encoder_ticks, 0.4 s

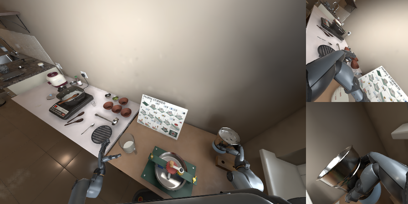R joints -38 27 4 97 40 14 72, 375 -498 225, 87 38 -31, 39 -92 -2, 91, tips 16 -11 122, 28 100 126, 6 92 126, -17 95 121. L joints -29 5 9 86 140 -40 -47, 410 239 186, 68 -73 -4, -73 -68 2, 96, tips 17 26 116, 30 -119 116, 6 -120 117, -19 -119 114. Torso joints 898. Base. Head -4 46. Camera 131 -7 894, 69 -5 -72, -7 -100 0
1610,2350,2089,3147,2498,2207,2864,91,16,-11,122,28,100,126,6,92,126,-17,95,121,1722,2109,2156,3024,3644,1593,1514,96,17,26,116,30,-119,116,6,-120,117,-19,-119,114,898,0,0,2048,2001,2571

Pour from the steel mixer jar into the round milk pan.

1495,2522,1968,3230,2463,2340,2951,76,18,1,124,29,87,128,5,82,126,-17,95,121,1721,2110,2156,3024,3644,1594,1514,96,17,26,116,31,-118,117,6,-120,117,-20,-119,114,898,0,0,2048,2000,2571
